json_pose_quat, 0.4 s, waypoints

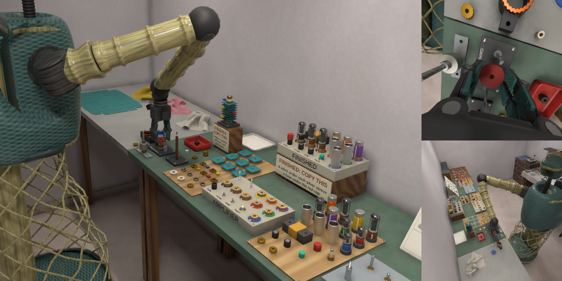R 533 -70 67, -1 0 -100, 100 -1 -1, 46. Base. Camera -321 -1737 819, 52 77 -38, 83 -55 2
{"arm": {"position": [0.533, -0.070, 0.067], "rotation": [0.004, -0.710, -0.704, 0.004], "gripper": 0.046}, "base": [0.000, 0.000, 0.000]}

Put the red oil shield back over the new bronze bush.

{"arm": {"position": [0.533, -0.070, 0.055], "rotation": [0.004, -0.710, -0.704, 0.001], "gripper": 0.041}}
